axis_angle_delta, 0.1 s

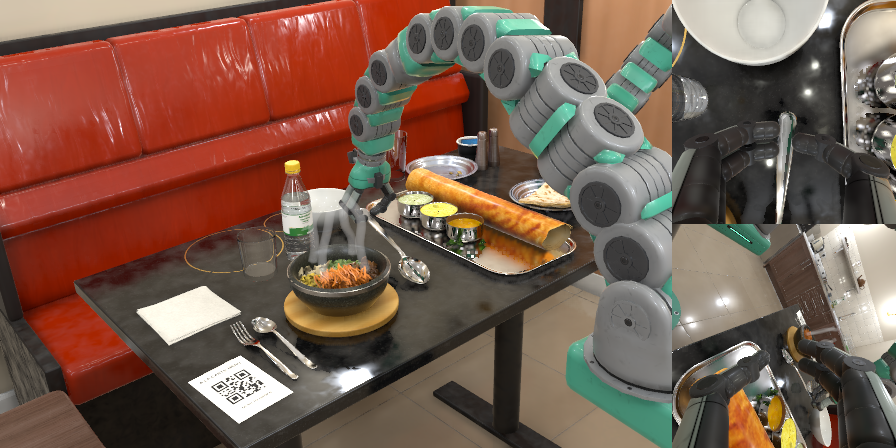R 501 -93 202, -22 91 -36, 32 42 85, 30, tips 0 -24 145, 12 23 147, -12 23 147. L 791 204 66, 23 -2 -97, -7 -100 0, 11, tips 0 16 129, 12 -12 131, -12 -12 131. Camera -463 977 711, 80 -44 -41, -51 -86 -7

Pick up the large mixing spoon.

right position: 0.0 0.0 0.0; gripper: 3.1; thumb: 0.0 0.0 0.0; index: 0.0 0.0 0.0; middle: 0.0 0.0 0.0
left position: 0.6 -1.8 2.6; rotation: -0.09 -0.77 -0.63 8.7; gripper: 0.0; thumb: 0.0 -0.4 -0.2; index: 0.0 0.3 -0.2; middle: 0.0 0.3 -0.2
